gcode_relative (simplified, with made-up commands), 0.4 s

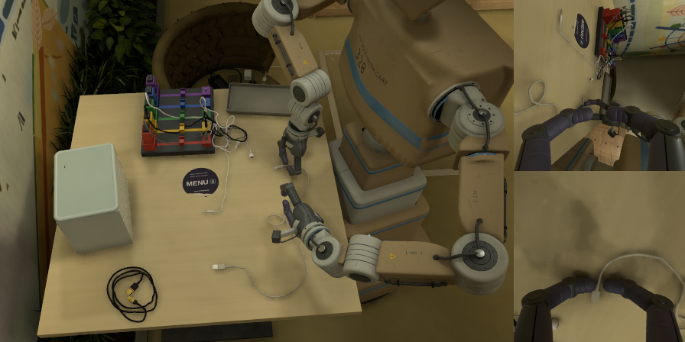R 322 10 -2, 14 1 -99, -4 100 0, 8, tips 0 -13 129, 0 12 130. L 406 177 137, 7 -93 -37, 2 -37 93, 15, tips 0 16 130, 0 -15 131. Base. Camera 685 730 1124, -20 -53 -82, -94 34 1

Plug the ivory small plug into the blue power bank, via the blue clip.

T1 G91 G1 X0.0 Y0.0 Z0.0 A0.0 B0.0 C0.0 S0.1
T1 M100 (thumb) 0.0 6.3 -0.3
T1 M100 (index) 0.0 -8.4 -0.7
T2 G91 G1 X0.0 Y0.0 Z0.0 A0.0 B0.0 C0.0 S14.6
